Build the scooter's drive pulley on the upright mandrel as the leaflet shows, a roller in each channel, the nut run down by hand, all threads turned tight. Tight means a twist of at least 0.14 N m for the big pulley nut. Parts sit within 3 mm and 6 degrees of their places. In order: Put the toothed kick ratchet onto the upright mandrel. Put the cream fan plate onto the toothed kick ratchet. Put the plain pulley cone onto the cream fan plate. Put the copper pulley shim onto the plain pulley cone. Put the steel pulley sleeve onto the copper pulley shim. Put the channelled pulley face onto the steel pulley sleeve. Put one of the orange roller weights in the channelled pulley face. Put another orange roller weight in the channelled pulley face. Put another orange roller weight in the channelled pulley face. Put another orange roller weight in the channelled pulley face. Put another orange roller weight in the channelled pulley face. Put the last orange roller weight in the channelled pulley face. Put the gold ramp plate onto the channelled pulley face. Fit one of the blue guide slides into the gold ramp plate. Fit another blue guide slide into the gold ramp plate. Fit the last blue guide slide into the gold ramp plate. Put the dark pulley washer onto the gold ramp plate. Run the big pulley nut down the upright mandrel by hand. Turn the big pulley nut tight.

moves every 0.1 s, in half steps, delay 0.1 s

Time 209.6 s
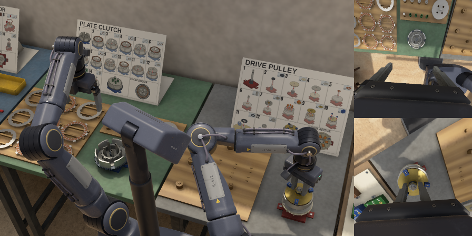C544 R580831495500600500428500569028e502773502 L407773548500600500593500462110e395737474

R500498497500434500500e500476484
R500498497500402500500
R500500497500390500500
R502500499500390500500e504450463
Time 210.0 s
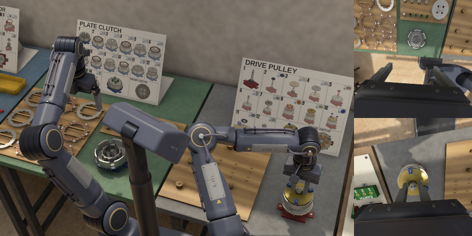C544 R580831495500600500406500535028e502768499 L407773548500600500593500462110e395737474

R502500499500390500500
R500498500500392500500
R500498497500390500500e511452456
R500498497500392500500
